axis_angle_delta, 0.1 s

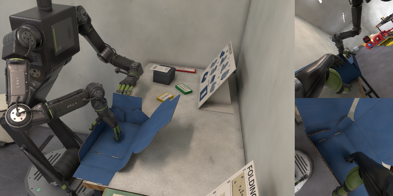R 380 -191 817, -34 -13 -93, 86 35 -37, 96, tips 15 -13 122, 21 106 124, 5 101 126, -12 107 122, -28 103 103. L 375 24 863, 2 -63 -77, -2 77 -63, 67, tips 15 -6 124, 21 -90 125, 4 -88 125, -12 -91 122, -28 -90 109. Base. Camera 849 -1095 1614, -25 82 -52, 95 31 4

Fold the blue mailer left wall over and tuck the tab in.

right position: 0.2 0.0 -0.4; rotation: -0.21 0.98 0.03 1.8; thumb: 0.0 0.0 0.0; index: 0.0 0.0 0.0; middle: -0.2 1.5 -0.2; ring: 0.0 0.0 0.0; little: 0.0 0.1 0.0
left position: 0.9 -0.4 0.7; rotation: -0.85 0.00 -0.53 1.0; gripper: 5.5; thumb: 0.0 -0.7 0.0; index: 0.0 0.6 0.0; middle: 0.0 0.5 0.0; ring: 0.0 0.6 0.0; little: 0.0 0.6 0.0
base: 0.0 0.0 0.0
